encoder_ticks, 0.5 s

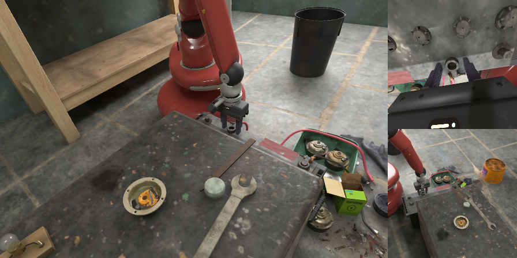R joints 3 39 18 127 -36 19 90, 438 84 238, 0 0 -100, -70 -71 0, 50. Torso joints 73. Camera 1099 -43 818, -76 -1 -65, 7 99 -10
2081,2495,2250,3493,1634,2260,3076,50,73

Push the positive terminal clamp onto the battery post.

2077,2497,2246,3492,1633,2258,3078,10,73
